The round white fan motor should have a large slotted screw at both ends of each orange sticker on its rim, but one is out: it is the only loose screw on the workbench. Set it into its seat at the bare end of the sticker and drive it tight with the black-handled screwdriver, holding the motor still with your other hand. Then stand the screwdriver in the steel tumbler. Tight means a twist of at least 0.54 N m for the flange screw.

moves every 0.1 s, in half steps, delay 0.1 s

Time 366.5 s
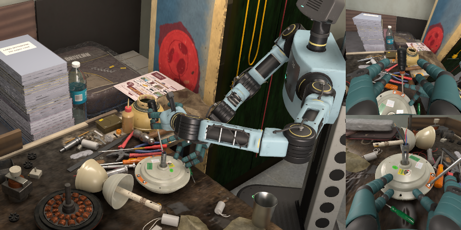C533 R526772610437549441432500573098t519472631i519586620m481528631r481471631e590756713 L507731614462535586588486545054t519535631i519465631m481465631r481535631e603709554

hold
hold
hold
L500498504
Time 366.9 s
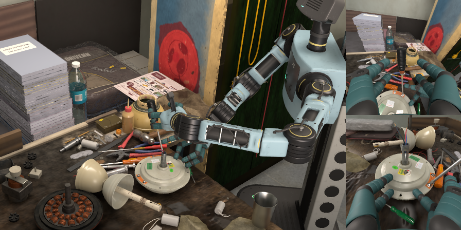C533 R526772610437549441432500573098t519472631i519586620m481528631r481471631e590756713 L507731614462535586588487545054t519535631i519465631m481465631r481535631e603709554

hold
hold
hold
hold
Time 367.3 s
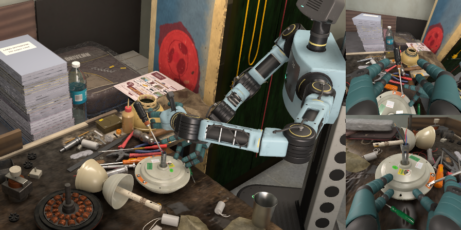C533 R526772610437549441432500573098t519472631i519586620m481528631r481471631e590756713 L507730615462535586589487545054t519535631i519465631m481465631r481535631e603709554

hold
hold
hold
hold
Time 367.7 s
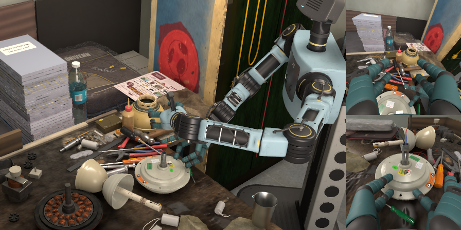C533 R526772610437549441432500573098t519472631i519586620m481528631r481471631e590756713 L507730615462535586589487545054t519535631i519465631m481465631r481535631e603709554

hold
hold
hold
hold
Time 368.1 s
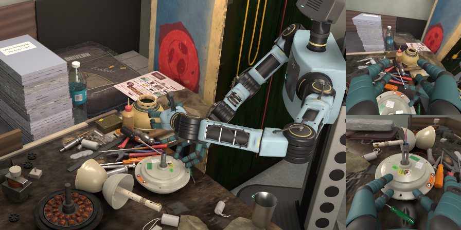C533 R526772610437549441432500573098t519472631i519586620m481528631r481471631e590756713 L507730615462535586589487545054t519535631i519465631m481465631r481535631e603709554

hold
hold
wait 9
Lt500495500i500506500m500507500r500493500
Lt500479501i500511502m500508500r500492500
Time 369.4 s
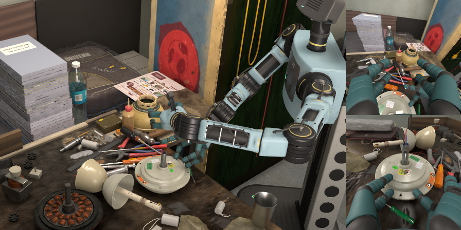C533 R526772610437549441432500573098t519472631i519586620m481528631r481471631e590756713 L507730615462535586589487545052t519534631i519466631m481466631r481534631e603709554

Lt500481501
Lt500481500i500511501
Li500513500
Li500514499
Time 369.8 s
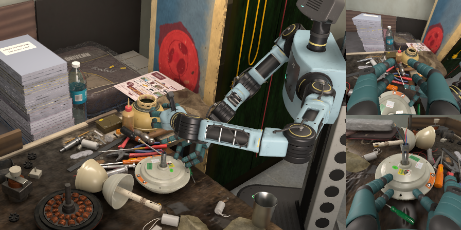C533 R526772610437549441432500573098t519472631i519586620m481528631r481471631e590756713 L507730615462535586589487545017t519512631i519479633m481473631r481527631e603709554

Li500512499
Lt500499500i500507499
hold
hold
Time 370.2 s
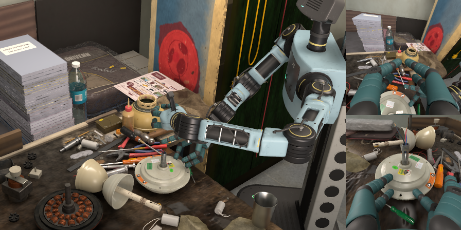C533 R526772610437549441432500573098t519472631i519586620m481528631r481471631e590756713 L507730615462535586589487545004t519510631i519490632m481473631r481527631e603709554

R498508502 L493506511498498498500
R500504502 L484512520495496494500
R500500502498502502500 L468524538493490489500
R500496504494502505500 L456532553490486483500
R502494504489500511500 L445540568488482479500
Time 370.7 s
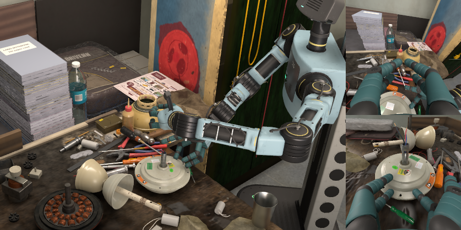C533 R526772610436549441432500573098t519472631i519586620m481528631r481471631e590756713 L503734618461539583586484548003t519510631i519490632m481473631r481527631e598709556

R505492506486500516500 L440542573487480477500
R507494505480500522500 L438544577485478475500
R509498505479500524500 L436546577485478475500
R509500505479500526500 L436546577485478477500
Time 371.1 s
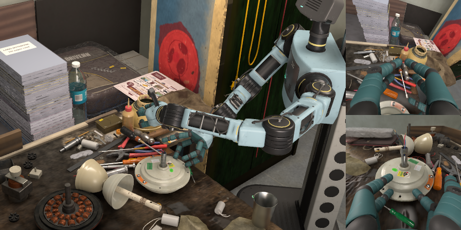C533 R526770611432537437432500574098t519472631i519586620m481528631r481470631e594761716 L492742631459551576577475558003t519510631i519490632m481473631r481527631e585707566

R509502507481500524500e528526513 L436548577485478477500
R507500505484500518500e517516510 L443548571486480479500
R506500503487500513500 L451550566488482483500
Re504504504 L466554554491486491500
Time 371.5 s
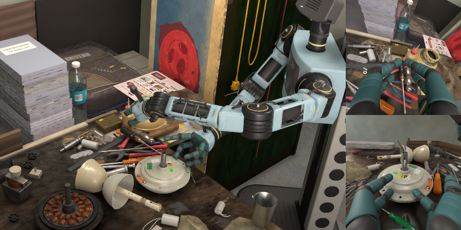C533 R527770612428521434432500574098t519472631i519586620m481528631r481470631e598764718 L481751643459562567566470569003t519510631i519490632m481473631r481527631e573706580

L477560545495492494500
L486562538498496498500
L490566533
L493564531
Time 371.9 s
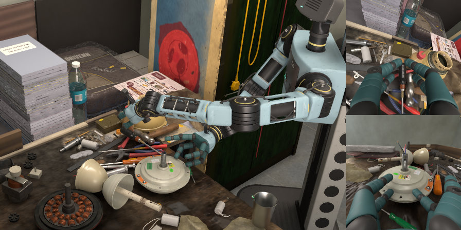C533 R527770612428518433432500574098t519472631i519586620m481528631r481470631e598765718 L476762651459566563562469572003t519510631i519490632m481473631r481527631e568711589

L495558529
L496546523
L498530518
L499516510
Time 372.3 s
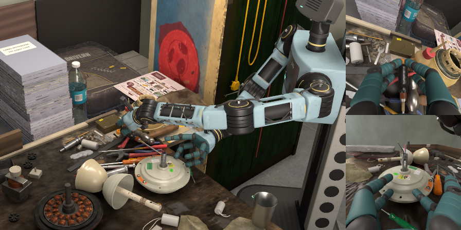C533 R527770612428518433432500574098t519472631i519586620m481528631r481470631e598765718 L474771655459566563562469572003t519510631i519490632m481473631r481527631e567717594

hold
hold
hold
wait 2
L504496500
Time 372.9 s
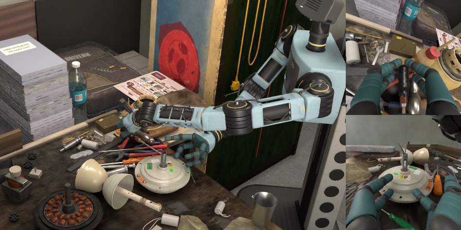C533 R527770612428518433432500574098t519472631i519586620m481528631r481470631e598765718 L474773656459566563562469572003t519510631i519490632m481473631r481527631e566717595

hold
hold
hold
L502502504
L501506506
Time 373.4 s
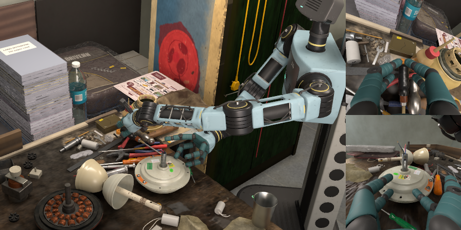C533 R527770612428518433432500574098t519472631i519586620m481528631r481470631e598765718 L474773656459566563562469573003t519510631i519490632m481473631r481527631e567717595

L501512510e496504517
L500516514
L498520516
L498522516
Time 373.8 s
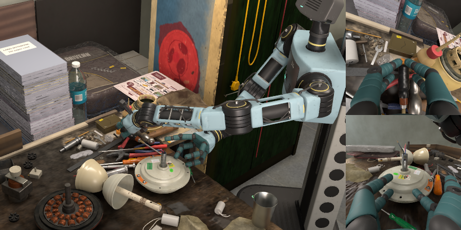C533 R527770612428518433432500574098t519472631i519586620m481528631r481470631e598764718 L474775657459566563562469572003t519510631i519490632m481473631r481527631e566718598

L500518514
L501512510
hold
hold
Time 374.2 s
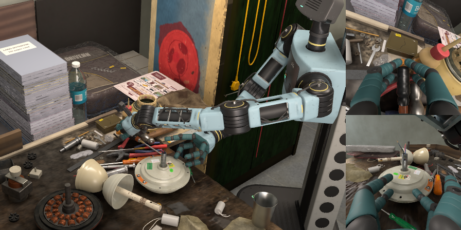C533 R527770612428518433432500574098t519472631i519586620m481528631r481470631e598764718 L473778659459566563562469572003t519510631i519490632m481473631r481527631e565720600

hold
L502498502m500507500r500492500
Lm500510502r500490502
Lm500510501r500490501
Lm500511500r500490501
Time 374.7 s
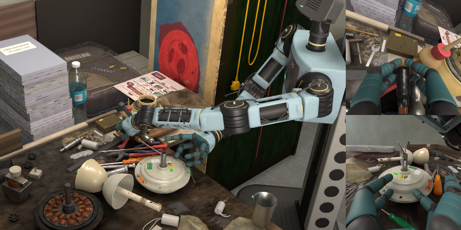C533 R527770612428518433432500574098t519472631i519586620m481528631r481470631e598764718 L473779660459566563562469572003t519510631i519490632m481478632r481521632e565720600

Lm500513499r500488500
Lm500514498r500487499
Lr500486498
hold
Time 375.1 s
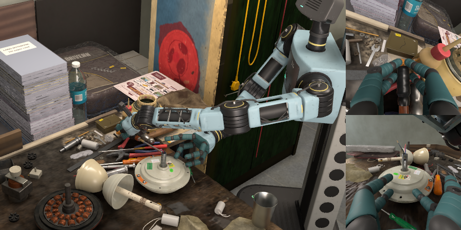C533 R527770612428518433432500574098t519472631i519586620m481528631r481470631e598764718 L473778659459566563562469572003t519510631i519490632m481480635r481521635e565720600

Lr500486496
hold
hold
L502496500
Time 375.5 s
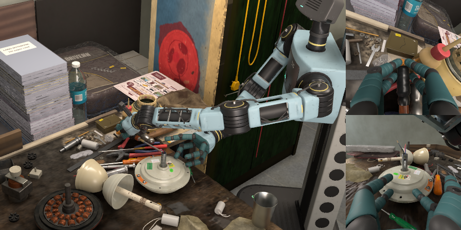C533 R527770612428518433432500574098t519472631i519586620m481528631r481470631e598764718 L473778659459566563562469572003t519510631i519490632m481480635r481520635e565720600

L504490498
L505480491
L506470485
R502498502 L508454481
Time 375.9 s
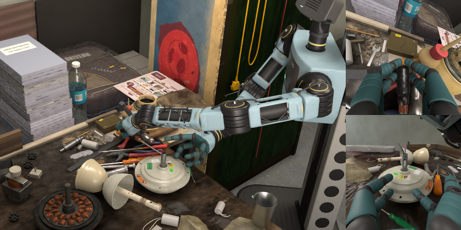C533 R527771612428518433432500574098t519472631i519586620m481528631r481470631e598764718 L473776658458566563562470573003t519510631i519490632m481480635r481520635e566719598

L510442481
L508430485
L507426489
L506434495
